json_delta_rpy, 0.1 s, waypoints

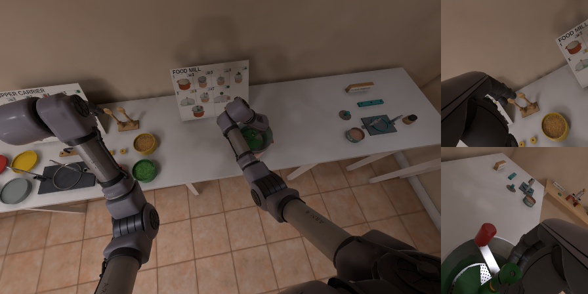R 552 -327 192, 1 0 -100, -23 -97 0, 25, tips 16 27 124, 22 67 125, 5 66 125, -12 43 56, -28 40 51. L 601 236 462, 0 0 -100, -100 0 0, 96, tips 15 12 123, 26 -105 124, 5 -106 125, -16 -106 122, -40 -102 103. Base. Camera 215 -20 930, 38 -14 -92, -35 -94 0

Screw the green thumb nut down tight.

{"right": {"rotation": {"roll": 0.0, "pitch": -0.4, "yaw": 20.9}, "grip": 0.29, "thumb": {"thumb_x": 0.7, "thumb_y": -1.3, "thumb_z": -0.7}, "index": {"index_x": 0.1, "index_y": 2.2, "index_z": 0.0}, "middle": {"middle_x": 0.0, "middle_y": 1.8, "middle_z": -0.1}, "ring": {"ring_x": 0.2, "ring_y": -0.9, "ring_z": -0.1}, "little": {"little_x": 0.4, "little_y": -0.7, "little_z": 0.6}}, "left": {"position": {"x": -0.1, "y": 0.1, "z": 0.0}}, "base": {"forward": 0.0, "left": 0.3, "turn_left": 0.0}}
